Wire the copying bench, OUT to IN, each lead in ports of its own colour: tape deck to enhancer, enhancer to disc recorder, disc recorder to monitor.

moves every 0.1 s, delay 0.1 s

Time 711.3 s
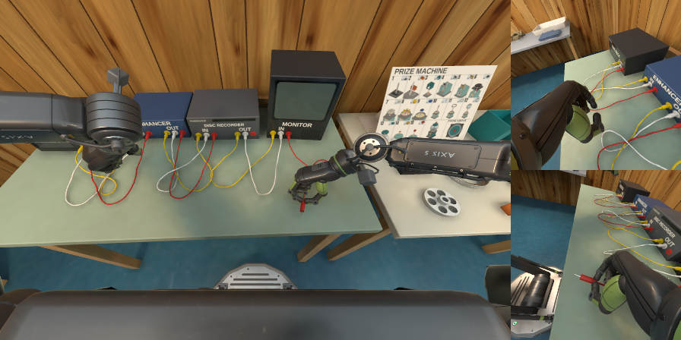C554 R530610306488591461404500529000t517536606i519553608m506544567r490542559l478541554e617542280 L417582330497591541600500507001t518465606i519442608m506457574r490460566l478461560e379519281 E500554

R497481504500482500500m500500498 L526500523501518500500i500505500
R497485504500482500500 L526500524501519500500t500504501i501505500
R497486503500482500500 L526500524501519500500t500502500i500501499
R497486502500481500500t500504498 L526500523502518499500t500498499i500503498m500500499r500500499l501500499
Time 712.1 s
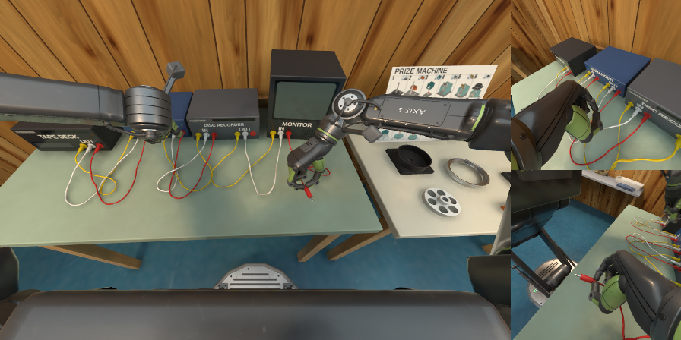C554 R528598310511591461404500474000t517536606i519553608m506544565r490542558l478541553e604539295 L441583351520590538588500453000t518462606i519448608m506457574r490460566l479461560e388518291 E500554

R497486503500481500500 L526500524501519499500t500496500
R498486503500481500500 L526500524501519499500t500500499i500502499
R497487503500482500500 L526500524502518499500t500498498i501503497m500500498r500500498l500500498
R497489503500482500500 L526500524502518499500m500500497r500500497
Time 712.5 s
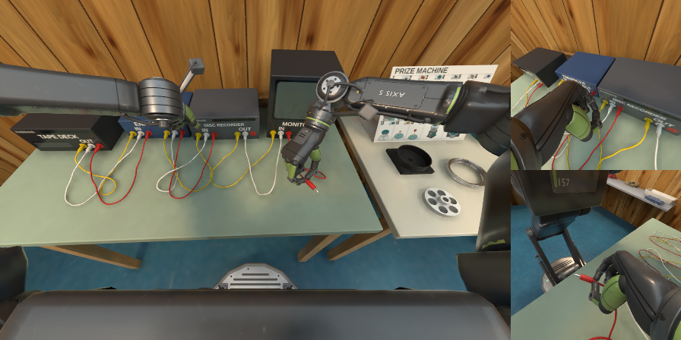C554 R528592312521591465415500447000t517536606i519553608m506544565r490542558l478541553e595537301 L453584362531589532571500430000t517461606i519448608m506456574r490460566l479461559e392520295 E500554

R497491504500481500500 L527500524501518499500m500500497l500500497e511502510
R496492505500481500500 L527500524501518498500i500503499m500500497r500500497e513502511
R495494505500482499500 L526500524501518498500m500500497l500500498
R495496505500482499500 L526500525501518498500r500499498l500499498
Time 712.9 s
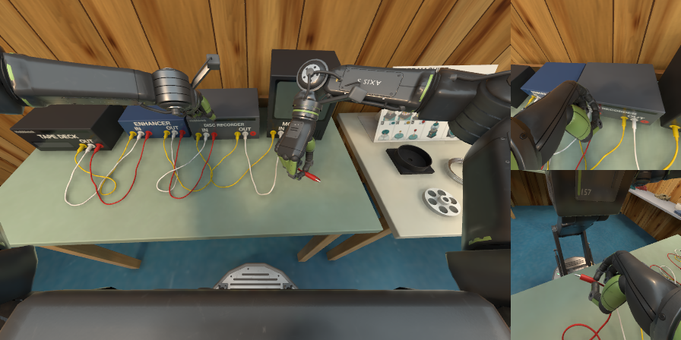C554 R526589315530591473433500425000t517536606i519553608m506544565r490542558l478541553e585535307 L466584373540589523549500413000t517460606i519449608m506456570r490460562l479460556e397521300 E500554

R495498506500482500500 L527500525500518499500
R495498506500481500500 L527500525500518499500r499499499
R496498506501481500500 L527501524500518498500i500502499
R495497506501482500500e476491506 L526501524501518498500
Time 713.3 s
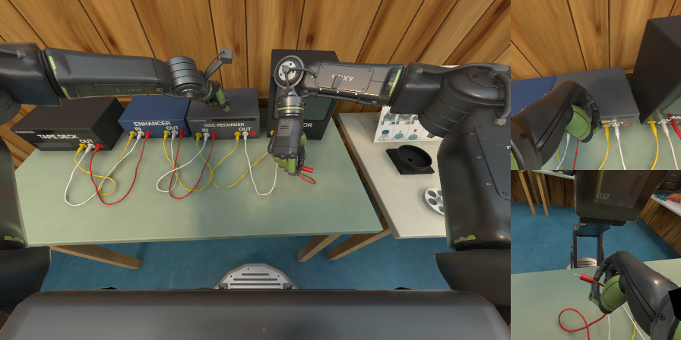C554 R525588318537591483457500410000t517536606i519553608m506544565r490542558l478541553e575535311 L478585384546588510523499403000t517461606i519449608m506456569r490459561l479459555e405525306 E500554

R495497506500482500500e472483505 L527500525501518498500t500498499
R495497506500481500500e473482503 L527500525501517498500i500501499
R496497506500481500500e477489502 L526502525500517499500
R496497507501482500500 L524506523500516499500
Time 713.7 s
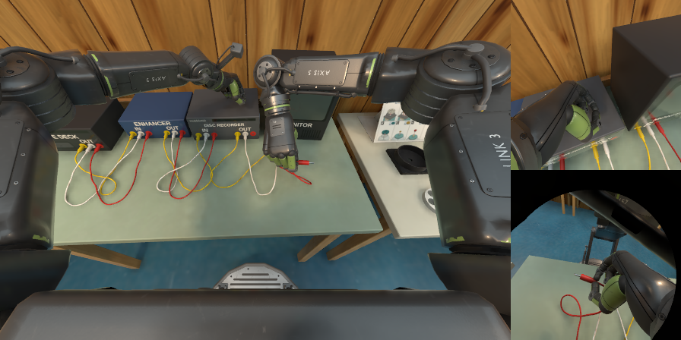C554 R523587322540591493485500401000t517536606i519553608m506544565r490542558l478541553e564529312 L490586395549587497496499400000t517460606i519449608m506456569r490459561l478459555e417534313 E500554

R496498507501482500500e480496502 L517514514500511499500
R496498506500482500500e478490500 L509519506501506499500
R495497505500482500500e480490499 L503518501
R494497505501481500500e481492499 L500514498
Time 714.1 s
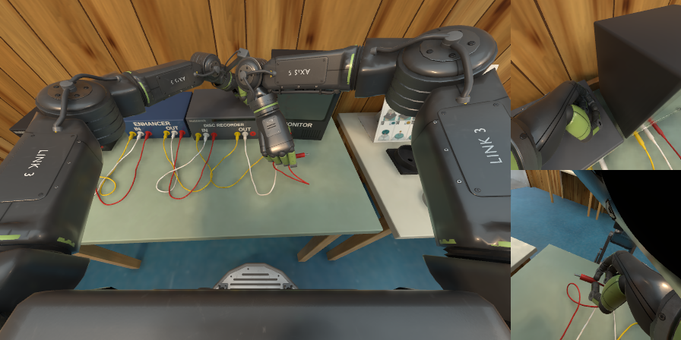C554 R521587326540591505513500401000t517536606i519553608m506544565r490542558l478541553e556525312 L495594399549587492484499401000t517460606i519449608m506456569r490459561l478459555e425544315 E500554

R495497506501481500500e481490498 L500509498
R497497506500482500500e484492498 L501508499t500499499
R497498507500482500500e486493498 L501511499t501496498i501504497
R497498508500481500500e485489496 L502513498t501492497i502507496m500500498r500499498l500500499
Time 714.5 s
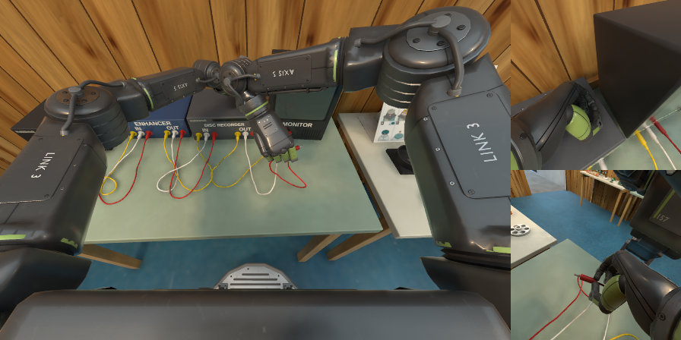C554 R519586330537591516540500409000t517536606i519553608m506544565r490542558l478541553e549521312 L495595400550586493484501401000t518461604i519449607m506456569r490459561l478459555e425546317 E500554

R496498508500482500500e487489495 L502514498m500500497r500499497l500499498
R496498508500482500500 Li502508497
R497498509500481500500 Lt501491497m500500497r500499497l500499498
R497498509501481500500 Ll500500498
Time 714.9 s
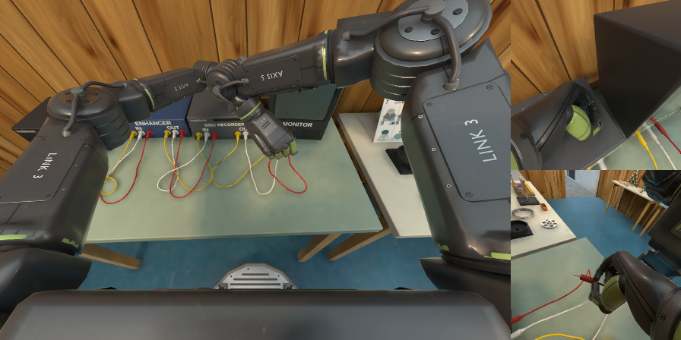C554 R517585334531591526565500424000t517536606i519553608m506544565r490542558l478541553e545517311 L496595400550586493484501401000t518461604i519450607m506456565r490458558l478458553e426546317 E500554

R496500509501482500500e500500500
R495502510501482501500 Lm500499498r500499499
R493506512502482502500e500505502
R491510515503482502500e500509503
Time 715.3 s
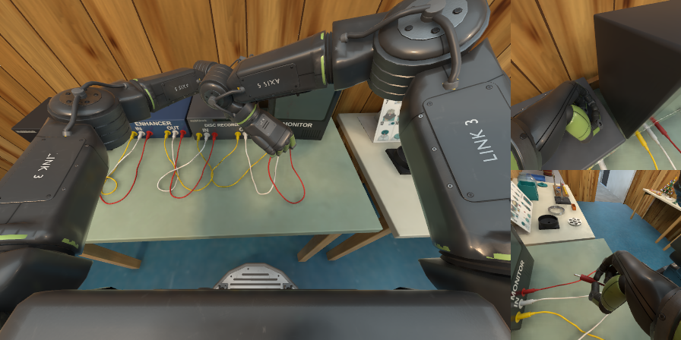C554 R513586339522591536583502445000t517536606i519553608m506544565r490542558l478541553e545518311 L496595400550586493484501401000t518461605i519450607m506455563r490457556l478459551e426546317 E500554

R488516519504482504500e501514505
R485521521504483505500e500519506
R483525523505483506500t501505498i501496498r500500499e500524507
R481527524505483507500t501506497i501495497m500501499l501500499e500523506
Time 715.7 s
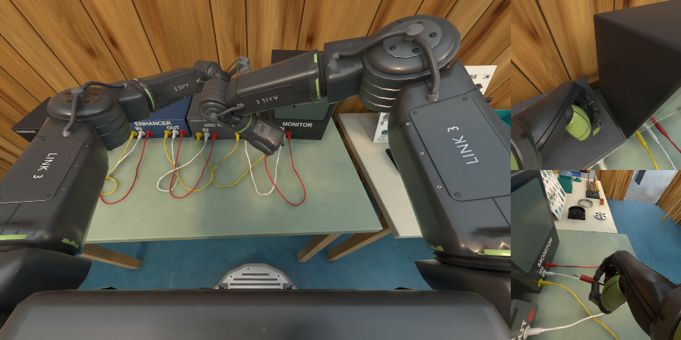C554 R506595349505589545595510470000t517536606i519553608m506544565r490542558l478541553e545527314 L496595400550586493485501401000t518461605i519450607m506455563r490457556l478459551e426546317 E500554

R482527525505484508500t501507497i501494497r500501499e500521505
R482528526504484508500t501507496i501493496r500501499e503522504
R484530527503485507500t501508496i501492496m500500499r500501499e502527504
R487531526503488506500t501509495i501491495l500500499e500527503
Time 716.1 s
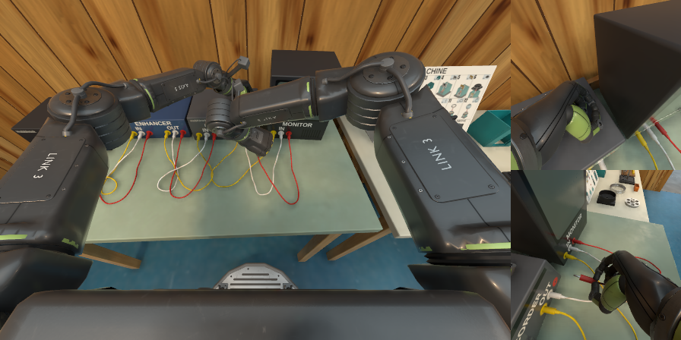C554 R497608360484586548597521494000t517537606i521552608m506545564r490543557l479541552e545537316 L496595400550586493485501401000t518461605i519450607m506455563r490457556l478459551e426546317 E500554

R492528522502493504500t501510495e500525501
R497522516501497502500e499523501
R500512509e501516499
Rt502509496i502493496e500503500
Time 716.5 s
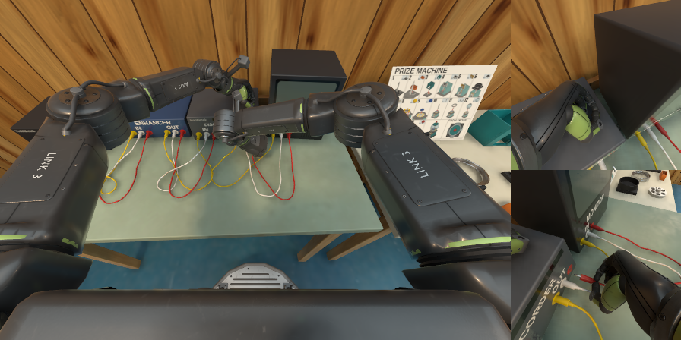C554 R494617367477585548597525501000t516537607i519552608m506545563r490543556l478541551e544547316 L496595400550586493485501401000t518461605i519450607m506455563r490457556l478459551e426546317 E500554

Rt502506497i501495497r500500499
R501500499500500501500t502505498i500496498
Rm500500501r500500501l500500501
hold
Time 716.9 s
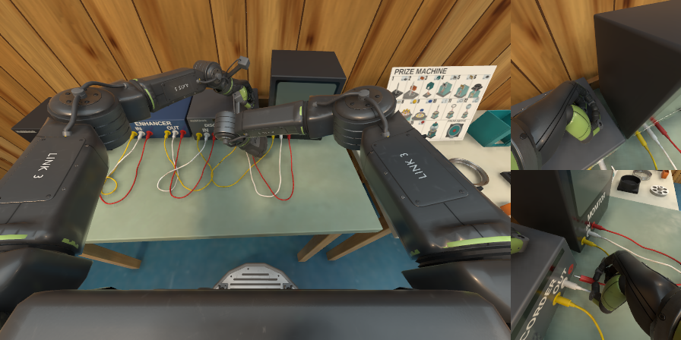C554 R494618367477584548597526501000t517536607i520552608m506545563r490543556l478541551e544547316 L496595400550586493485501401000t518461605i520450607m506455563r490457556l478459551e426546317 E500554

Rt501505497
hold
hold
hold
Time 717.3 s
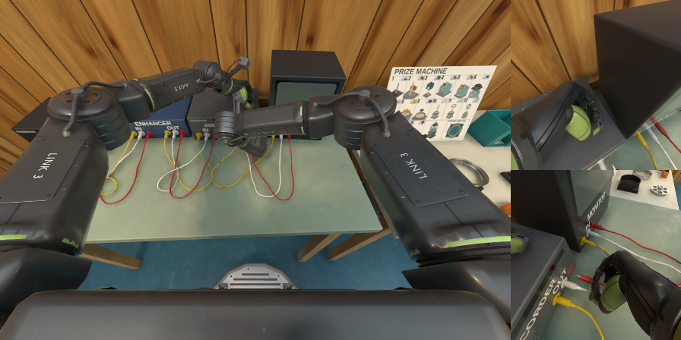C554 R494618367477584548597526501000t517536607i520552608m506545564r490543557l478541552e544547316 L496595400550586493485501401000t518461605i520450607m506455563r490457556l478459551e426546317 E500554

R502500501
R502500502
hold
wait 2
R503500501496501500500
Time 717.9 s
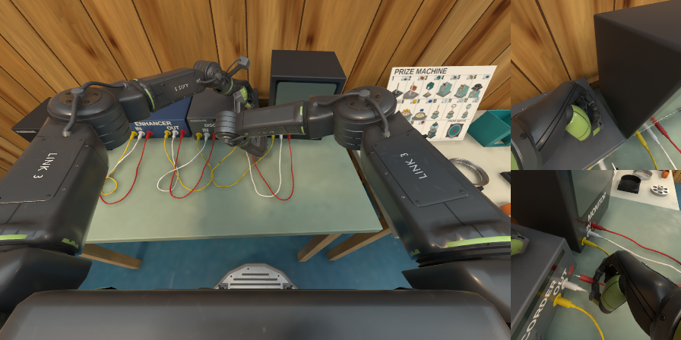C554 R494618368477584548597526501000t517536607i520552608m506545564r490543557l478541552e544547316 L496595400550586493485501401000t518461605i520450607m506455563r490457556l478459551e426546317 E500554

R504500503493501500500e500507500
R504500503491501500500e499509500
R505501503491501499500e499510499
R504500503492501499500e496507499
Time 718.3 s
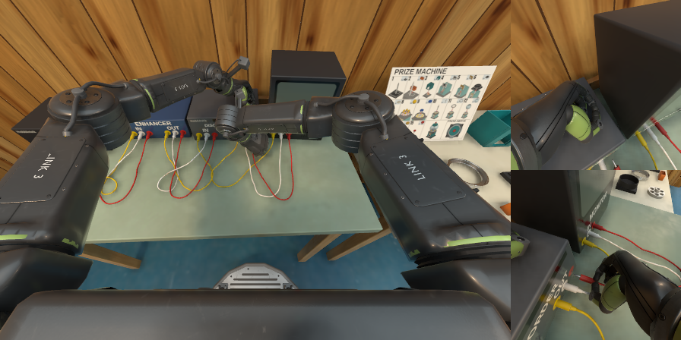C554 R495618369478589539597525497000t517536607i520552608m506545564r490543557l478541552e544550316 L496595400550586493485501401000t518461605i520450607m506455563r490457556l478459551e426546317 E500554

R504500503492501500500e497508499
R503500504495501500500
R502501504
R501499505e498506499
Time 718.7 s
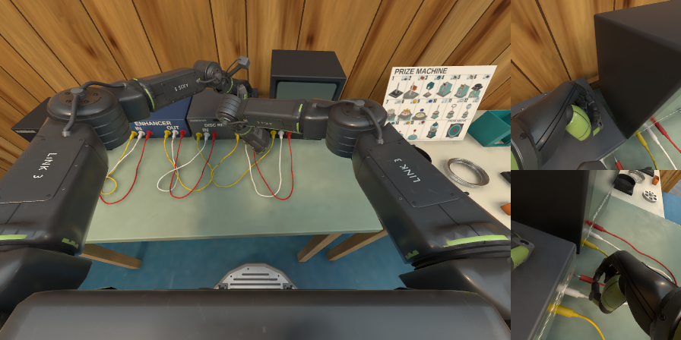C554 R496618370479593531597524493000t517536607i520552608m506545564r490543557l478541552e542552316 L496595400550586493485501401000t518461605i520450607m506455563r490457556l478459551e426546317 E500554

R501500505e499507499
Re500503499
hold
Rl501500500
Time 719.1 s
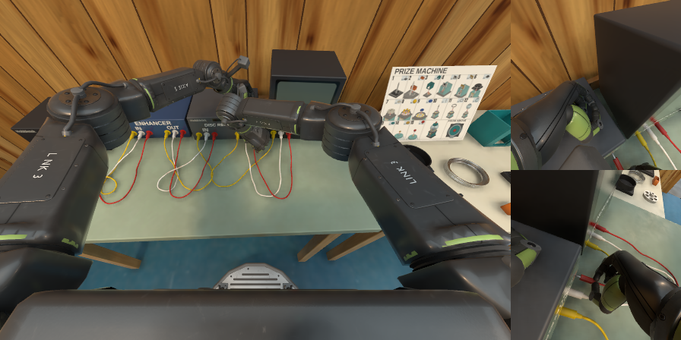C554 R496618371479593531597524493000t517536607i520552608m506545564r490543557l478541552e542554316 L496595400550586493485501401000t518461605i520450607m506455563r490457556l478459551e426546317 E500554

Rt501506497i500495497
Rr500500499
hold
hold
R501499501505501500500r500499500e503505500
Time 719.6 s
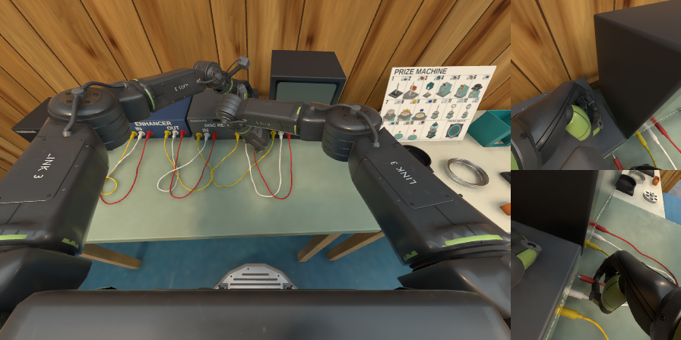C554 R496619371479593531597524493000t516536607i519552608m506545564r490543557l478541552e542554316 L496595400550586493485501401000t518461605i520450607m506455563r490457556l478459551e426546317 E500554

R501499501510503500500
R501498501511504499500i501495497e504509499
R501498502511504499500t502507496i501494496r500501500
R501499502512504500500t502508496i501493496m500500499r500501499e502510499
